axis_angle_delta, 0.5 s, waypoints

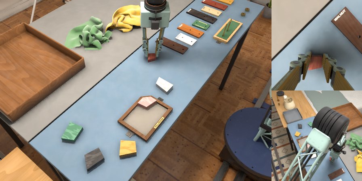R 688 315 38, 0 0 -100, -79 -61 0, 36. Camera 224 1064 799, 38 -51 -77, -80 -60 0

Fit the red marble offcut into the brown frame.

position: -1.8 2.9 3.9; rotation: 0.01 -0.01 -1.00 10.9; gripper: 3.4
